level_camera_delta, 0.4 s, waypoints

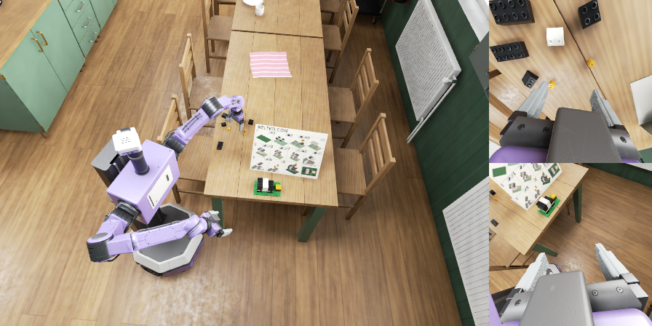R -48 1339 552, 51 76 40, 61 0 -79, 94. L 8 1605 1345, 0 100 -1, 69 -1 -73, 83. Base. Camera 2431, 3 84 55, 100 -4 0

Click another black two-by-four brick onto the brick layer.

R500500500500500500500 L494521670501470500500 B500500500
